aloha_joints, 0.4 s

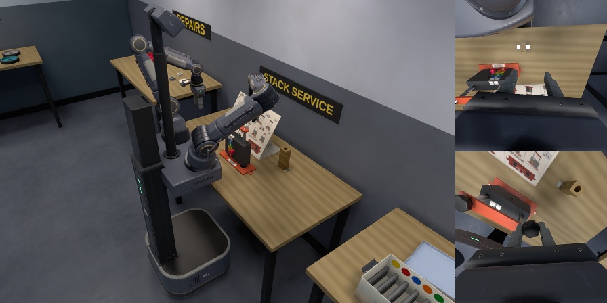R joints 16 42 60 99 -52 81 -158, 434 -79 1051, 0 0 -100, 62 -79 0, 34. L joints -7 -12 5 133 -21 64 -165, 254 219 1059, 0 0 -100, 12 99 0, 56. Torso joints 560. Base. Camera -499 -1262 1897, 44 68 -58, 84 -54 0
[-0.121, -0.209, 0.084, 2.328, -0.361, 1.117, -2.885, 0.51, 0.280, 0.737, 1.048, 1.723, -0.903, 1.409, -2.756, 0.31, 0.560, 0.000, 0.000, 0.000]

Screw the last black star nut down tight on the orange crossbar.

[-0.121, -0.207, 0.084, 2.328, -0.362, 1.116, -2.884, 0.51, 0.300, 0.706, 1.176, 1.819, -0.871, 1.446, -2.937, 0.26, 0.560, 0.000, 0.000, 0.000]
